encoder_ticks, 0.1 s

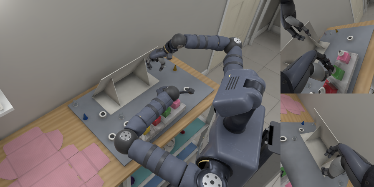R joints 127 80 -110 117 83 -70 34, 489 -350 1112, 0 0 -100, 100 9 0, 41, tips 15 19 124, 24 75 126, 6 75 126, -10 40 66, -21 39 59. L joints 90 -4 -89 104 58 -66 59, 369 -227 1017, 0 -6 -100, -56 83 -5, 11, tips 16 -34 124, 24 -60 125, 7 -60 125, -10 -42 56, -22 -42 51. Torso joints 698. Base. Camera 159 584 1985, 28 -61 -74, -91 -42 1
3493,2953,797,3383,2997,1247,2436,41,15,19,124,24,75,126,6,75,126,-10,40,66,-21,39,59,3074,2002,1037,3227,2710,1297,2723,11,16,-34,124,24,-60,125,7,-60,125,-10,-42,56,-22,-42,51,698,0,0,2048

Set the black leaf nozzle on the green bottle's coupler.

3493,2952,797,3383,2997,1247,2437,41,15,18,124,24,75,126,6,75,126,-10,40,65,-21,39,60,3062,2000,1018,3235,2675,1298,2737,0,17,-45,120,22,-53,123,6,-55,123,-10,-42,57,-22,-42,51,698,0,0,2048
